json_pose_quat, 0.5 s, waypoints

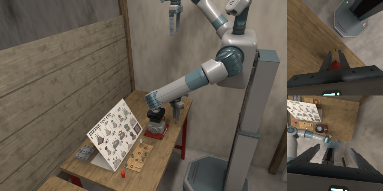R 438 -61 705, 0 0 -100, 0 -100 0, 128. L 386 34 58, 0 0 -100, -80 60 0, 28. Base. Camera 63 1199 977, 39 -77 -50, -90 -42 -6
{"right": {"position": [0.438, -0.061, 0.705], "rotation": [0.000, 1.000, 0.000, -0.001], "gripper": 0.128}, "left": {"position": [0.386, 0.034, 0.058], "rotation": [0.002, -0.449, 0.893, 0.002], "gripper": 0.028}, "base": [0.000, 0.000, 0.000]}

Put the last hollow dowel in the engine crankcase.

{"right": {"position": [0.438, -0.062, 0.705], "rotation": [0.000, 1.000, 0.000, 0.000]}, "left": {"position": [0.385, 0.033, 0.021], "rotation": [0.003, -0.449, 0.893, 0.000]}}
